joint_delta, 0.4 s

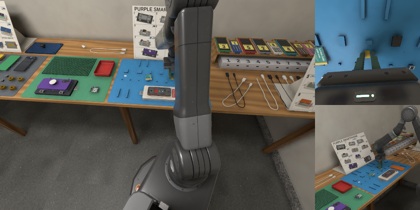R joints -40 42 87 0 52 7, 485 273 16, 0 0 -100, 54 -84 0, 18. Torso joints 368. Base. Camera -105 38 598, 51 29 -81, 50 -87 0

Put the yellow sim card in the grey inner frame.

R498510507494481506500 B500500500
